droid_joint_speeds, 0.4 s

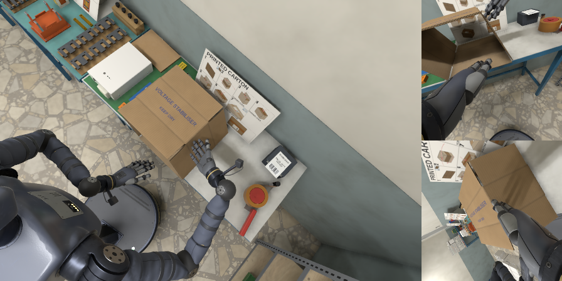R joints 16 38 -1 104 97 -74 97, 520 -189 1114, 6 98 18, 48 13 -87, 27, tips 55 104 75, 27 144 97, 5 149 108, -18 145 97, -40 124 84. L joints 25 19 -87 128 -12 -86 95, 284 -86 911, 0 -41 -91, -100 8 -3, 30, tips 55 -104 74, 27 -143 97, 5 -153 102, -18 -145 98, -40 -123 85. Torso joints 787. Base. Camera 309 -294 1969, 30 6 -95, 56 -82 13

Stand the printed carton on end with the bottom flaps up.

[-0.15, 0.09, 0.18, 0.03, -0.02, 0.03, -0.20, 0.72, 0.000, 0.000, 0.000, 0.000, 0.000, 0.000, 0.001, 0.005, -0.006, 0.000, 0.000, 0.000, 0.000, 0.000, 0.000, -0.33, 0.82, 0.29, 0.30, -0.37, 1.07, 0.88, 0.70, 0.000, 0.000, 0.000, 0.000, 0.000, 0.000, 0.000, 0.000, 0.000, 0.000, 0.000, 0.000, 0.000, 0.000, 0.000, 0.001, 0.000, 0.000, 0.000]
